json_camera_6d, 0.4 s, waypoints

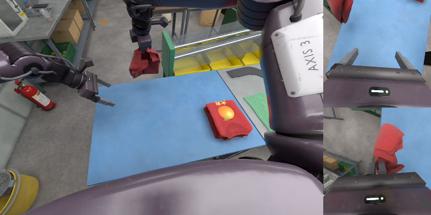R -94 -275 584, -15 19 97, 33 93 -13, 7. L -236 -63 559, 53 28 80, 36 78 -51, 110. Base. Camera 637, 0 -55 -83
{"right": {"position": [-0.094, -0.275, 0.584], "rotation": [0.930, -0.305, 0.206, 0.335, 0.933, -0.132], "gripper": 0.007}, "left": {"position": [-0.236, -0.063, 0.559], "rotation": [0.763, -0.566, -0.312, 0.365, 0.776, -0.514], "gripper": 0.110}, "base": [0.000, 0.000, 0.000]}

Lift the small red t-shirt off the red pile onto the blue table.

{"right": {"position": [-0.094, -0.321, 0.516], "rotation": [0.930, -0.304, 0.208, 0.335, 0.933, -0.133], "gripper": 0.007}, "left": {"position": [-0.236, -0.108, 0.491], "rotation": [0.764, -0.565, -0.311, 0.365, 0.776, -0.514], "gripper": 0.110}, "base": [0.000, 0.000, 0.000]}
